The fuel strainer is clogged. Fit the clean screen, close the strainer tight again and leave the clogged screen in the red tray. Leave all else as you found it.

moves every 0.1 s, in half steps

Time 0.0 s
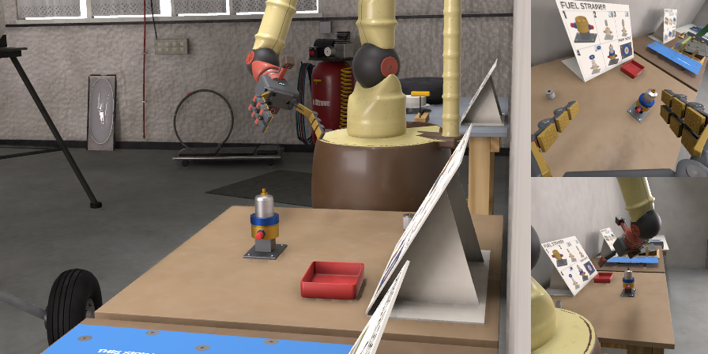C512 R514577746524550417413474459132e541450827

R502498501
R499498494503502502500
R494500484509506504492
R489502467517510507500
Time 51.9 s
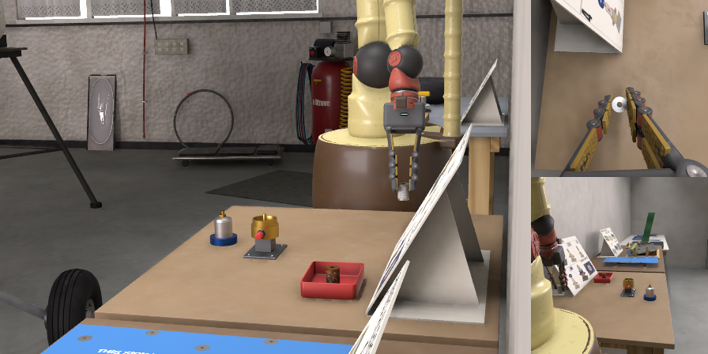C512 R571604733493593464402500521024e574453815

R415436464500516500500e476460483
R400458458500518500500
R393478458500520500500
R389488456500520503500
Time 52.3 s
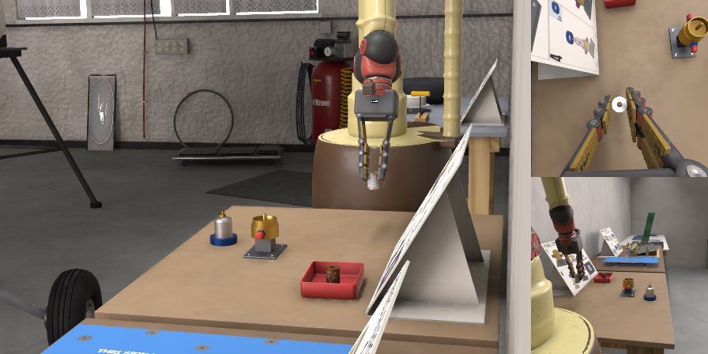C512 R555597725490593465405501531024e569446809

R388494454500520503500
R389492453499520502500
R389492456499522502500
R389492456499522502500
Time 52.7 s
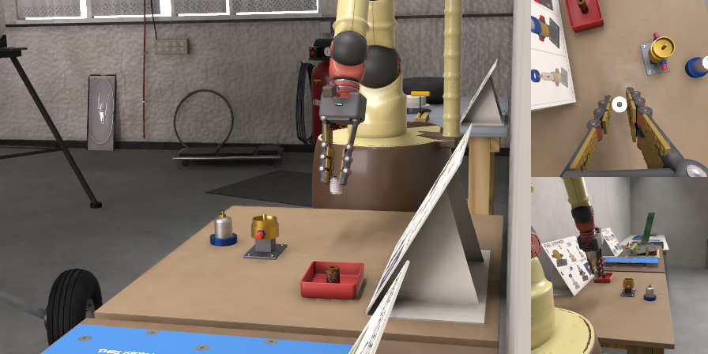C512 R531597715485594468411501545024e561449801

R388494454498520503500
R388496454498520503500
R388496454499520502500
R392494455499520502500
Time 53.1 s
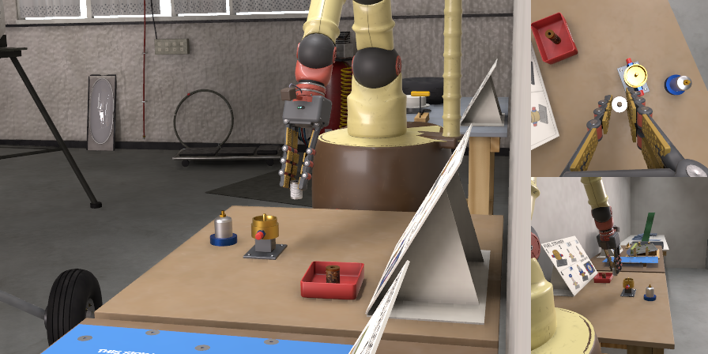C512 R509597705481593470418501557024e552454793

R405498462499518502500
R422504469499516502500
R450518481499510502500
R473526490499506502500
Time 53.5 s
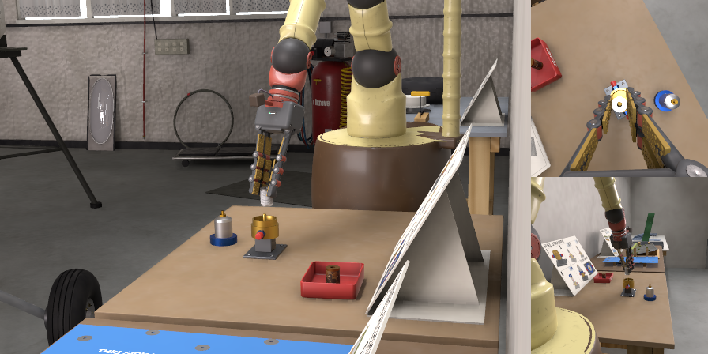C512 R495600699478593472423501564024e545459786

R491520499
hold
R499496504499500502500
R499496504
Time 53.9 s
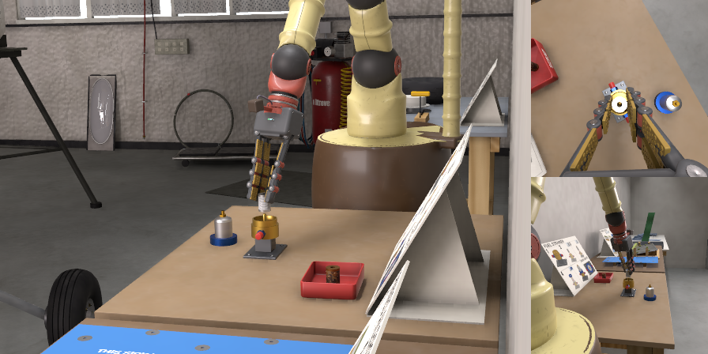C512 R495602699477593472423500564024e544461785

hold
hold
hold
R499502502
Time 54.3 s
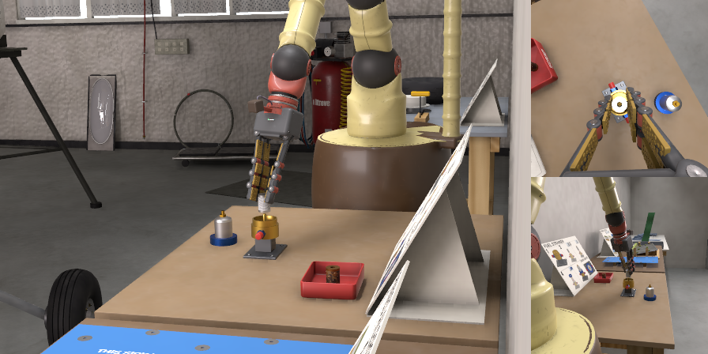C512 R495602699477593472424500564024e544461785

R499508502
R500516503
R500518503
R500520503
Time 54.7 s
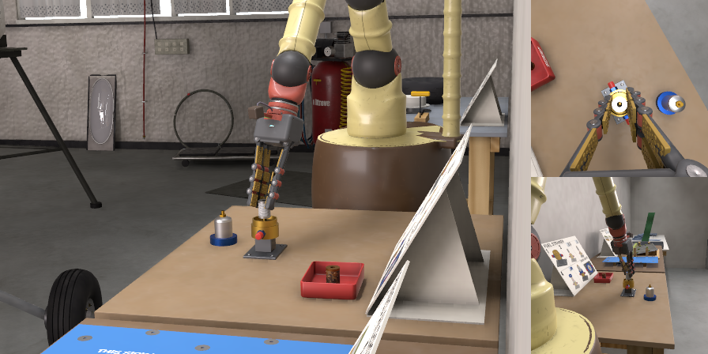C512 R495606699477593472424500564024e543463783

R500518503
R500512503
hold
hold
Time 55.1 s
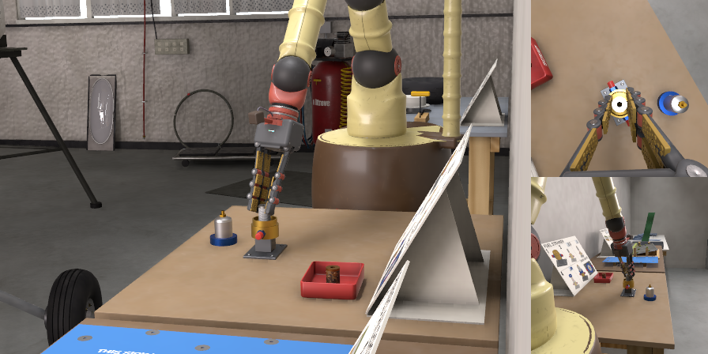C512 R495608699477593472424500565024e542464782

R500500503500500500518
hold
hold
hold
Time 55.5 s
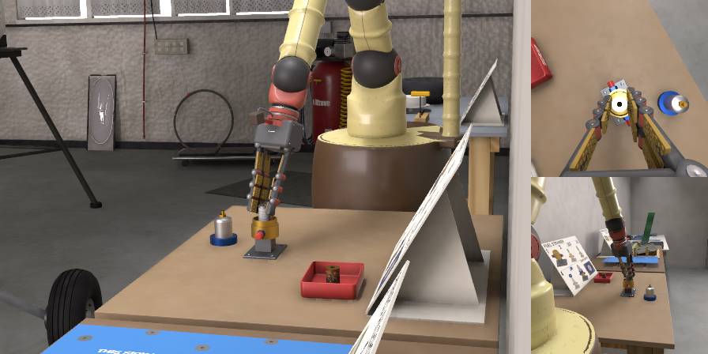C512 R495608699476593472424500565026e542464781

hold
hold
hold
hold
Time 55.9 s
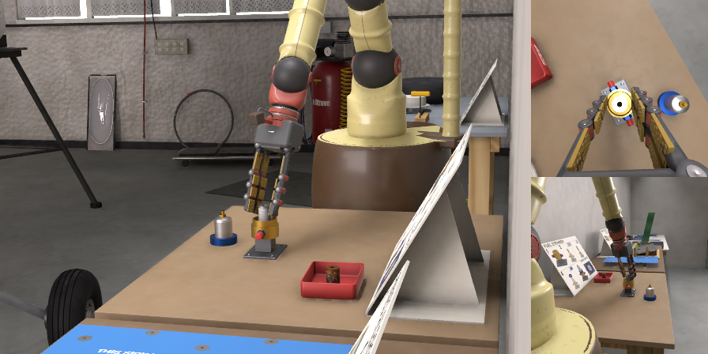C512 R495608699477593472424500565042e542464781

R499486502
R499466502
R495448507
R491440513500502500500
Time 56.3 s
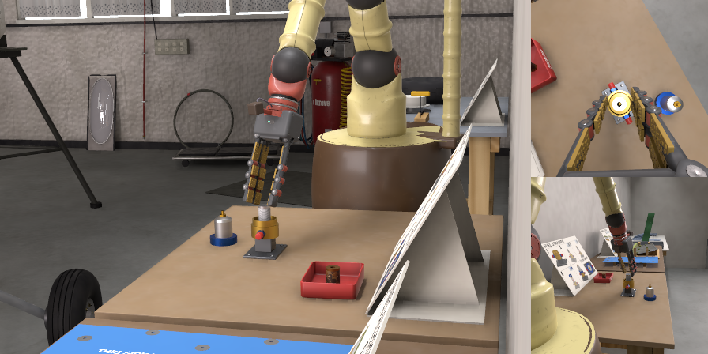C512 R494602699476593472424500565042e543462784

R476452527500506500507
R456476545500510500500
R435498564499514502515
R422506575499518502500
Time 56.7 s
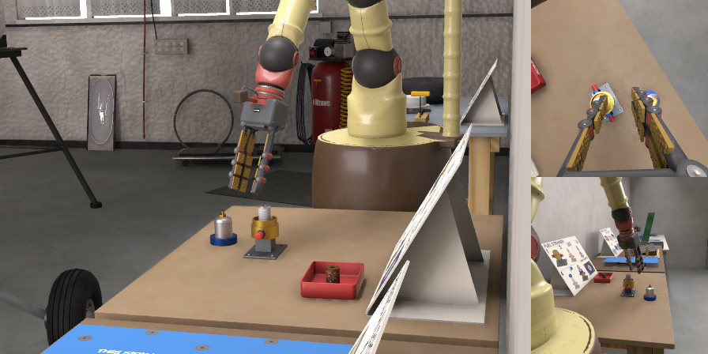C512 R485598708474593473429500570044e542458790

R424510576499520502520
R434520568499518502500
R452530550499512502500
R473536527
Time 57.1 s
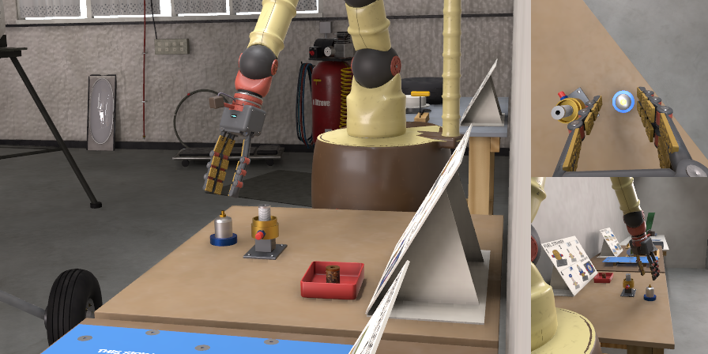C512 R474602719471592475436501577062e536459793

R489530512
R499516504500502503500
hold
hold
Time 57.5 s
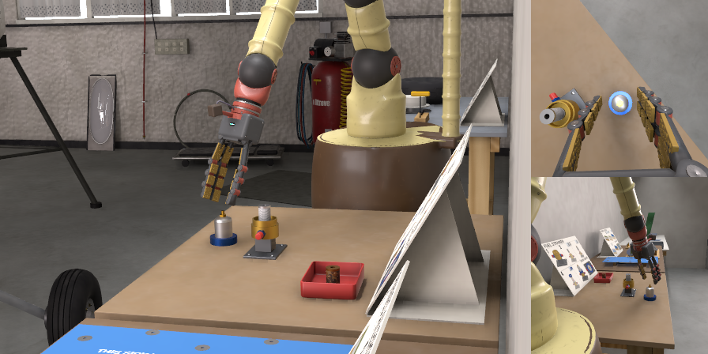C512 R472606721470592475437500578062e534461792

hold
R499516502500500500494
R499534502500500500492
R499552504
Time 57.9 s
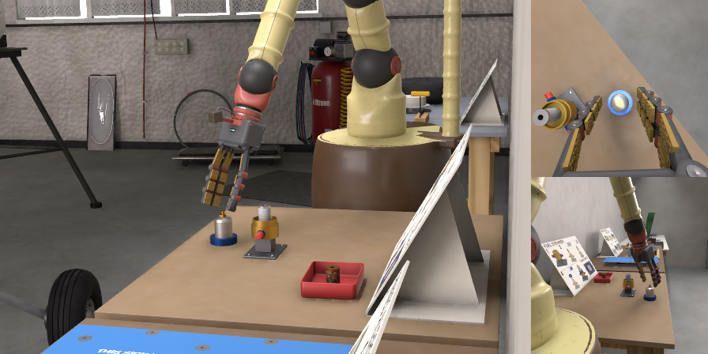C512 R472611721470592476437500578062e533463791

R499554502
R500550503
R500538503
R500520503
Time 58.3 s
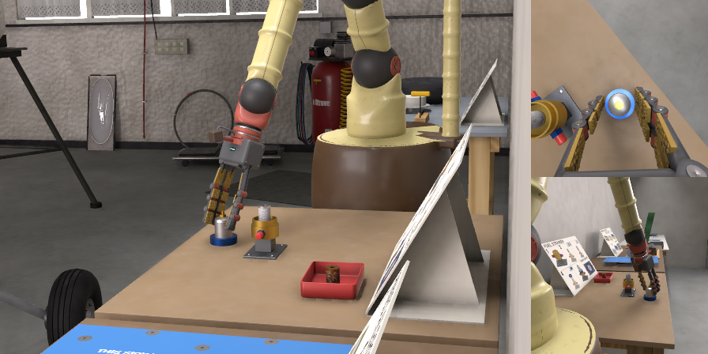C512 R472621721470592476437500578054e530470787

hold
hold
R500496503500500500460
R500498503500500500460
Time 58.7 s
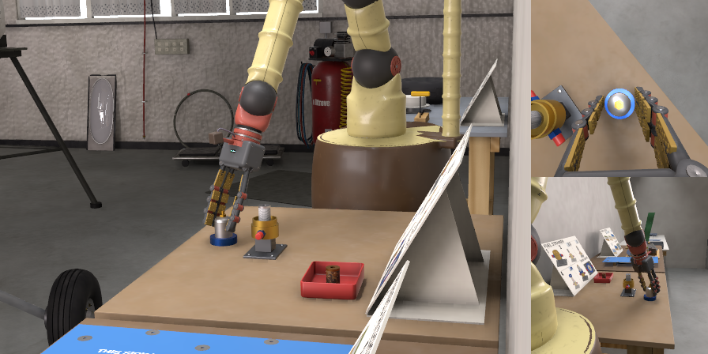C512 R472621721470592476437500578054e530471787

R500498503500500500460
R500496503
hold
R500496503500500500460
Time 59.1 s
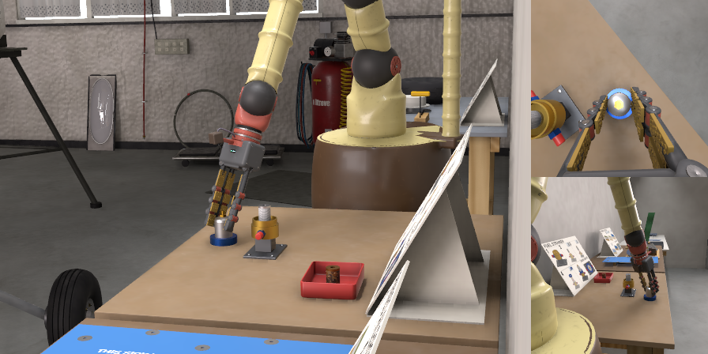C512 R472621721470592476437500578040e530471787

R500498503500500500460
hold
hold
hold
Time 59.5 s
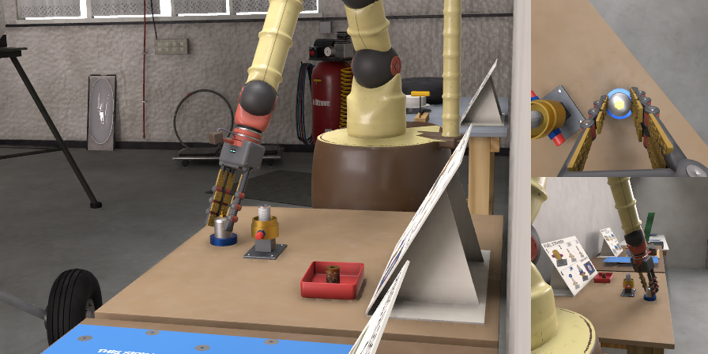C512 R472621721470592476437500578038e530471787

hold
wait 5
R500482503
R502460504
R500428503
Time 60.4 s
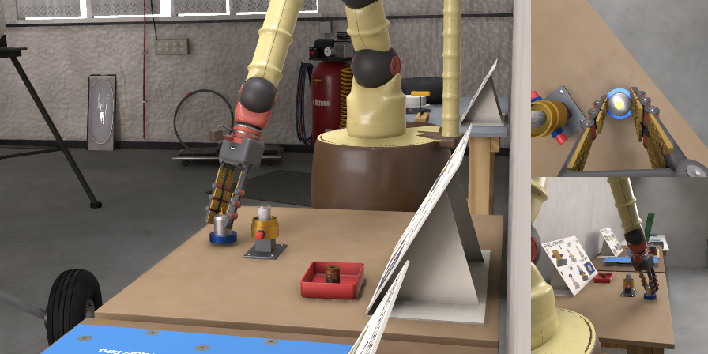C512 R472618721470592476437500578037e531469788

R502408504
R504394498498498499500
R511396495
R524410480501494498500
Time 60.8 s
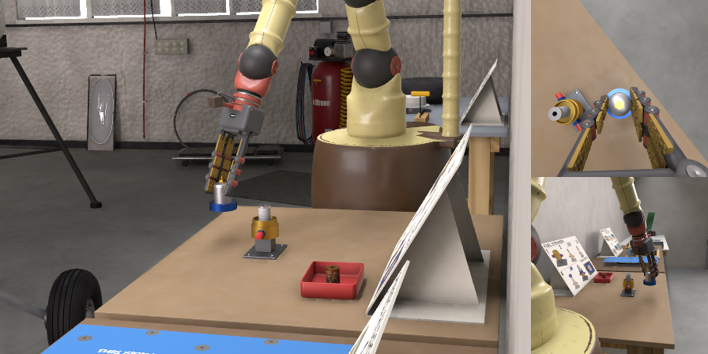C512 R473599720470592475437500577037e536457795

R539428466501490498500
R557454447500486500500
R569474434500482500500
R573486432500482500500
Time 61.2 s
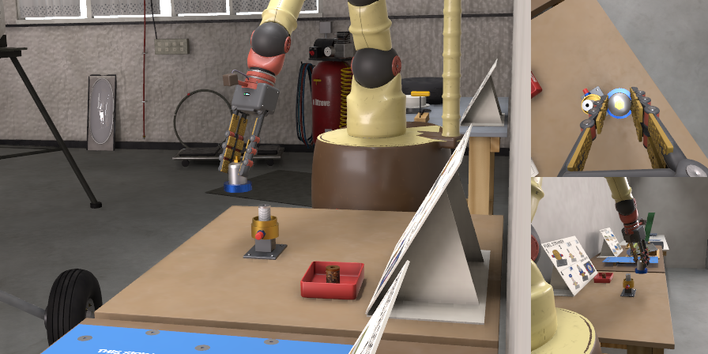C512 R483589710472592473430500571037e543454796

R570492437498484499500
R554506455498488499500
R535522471498490499500
R516540487
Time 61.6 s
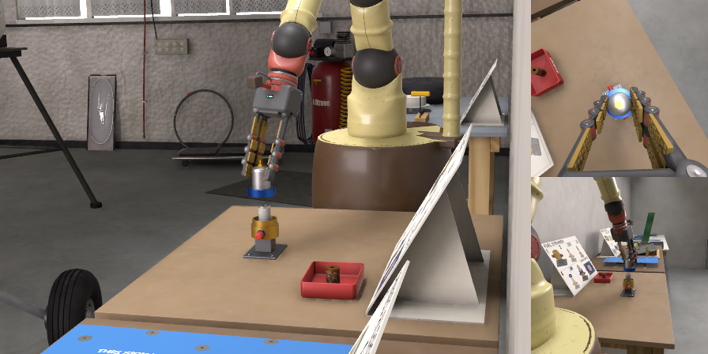C512 R494591700475592471424499565037e546456790

R505548496
R500548503
R500536503
R499518504
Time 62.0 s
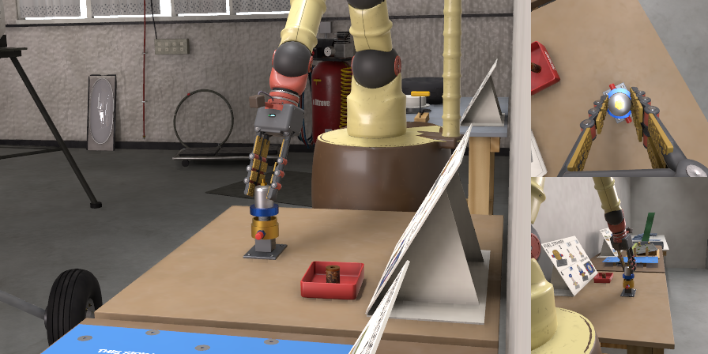C512 R495600699475592470423500564037e544460786

R501506506
hold
R500496503
hold
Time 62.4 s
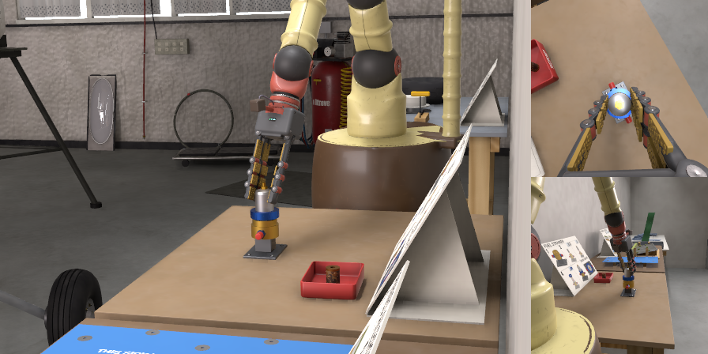C512 R495602699475592470423500564037e544460785

hold
hold
R499494502
hold
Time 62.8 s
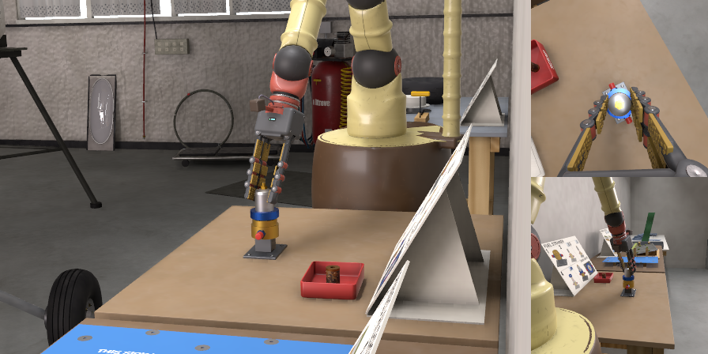C512 R495601699475592470423500564037e544460785

hold
hold
R499502504
R499506504
R499510504
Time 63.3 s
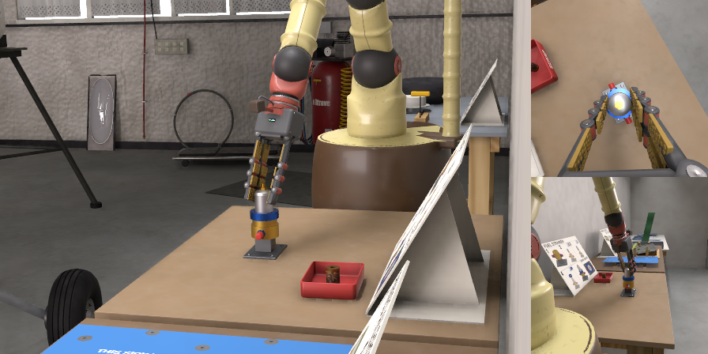C512 R495602699475592470423500564037e544461785

R500508503
R500508503
R500506503
hold
